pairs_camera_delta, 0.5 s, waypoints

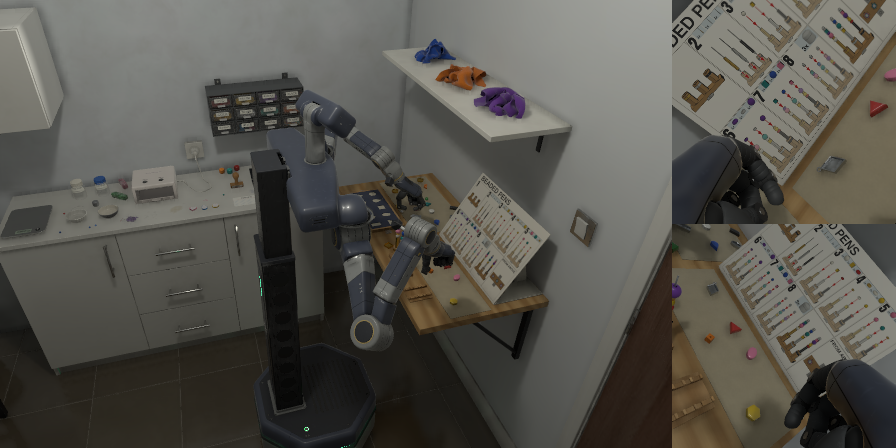R 294 139 1550, 0 82 57, 70 -41 59, 13, tips 17 27 106, 18 66 108, 6 43 74, -10 40 66, -21 39 59. L 280 -50 1925, 0 83 56, -99 -6 9, 12, tips 18 -28 107, 17 -66 108, 6 -44 74, -10 -40 66, -22 -40 59. Base. Camera 2062, 0 -82 -57

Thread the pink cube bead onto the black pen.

R: position x=+0 y=+0 z=+0 grip=-1 index index_x=+0 index_y=+0 index_z=+0 middle middle_x=+0 middle_y=+0 middle_z=+0 ring ring_x=+0 ring_y=+0 ring_z=+0 little little_x=+0 little_y=+0 little_z=+0 | L: position x=+42 y=-42 z=+175 rotation rx=+0.4 ry=-19.6 rz=-13.8 grip=+1 thumb thumb_x=+0 thumb_y=+0 thumb_z=+0 index index_x=+0 index_y=+0 index_z=+0 middle middle_x=+0 middle_y=+0 middle_z=+0 ring ring_x=+0 ring_y=+0 ring_z=+0 little little_x=+0 little_y=+0 little_z=+0
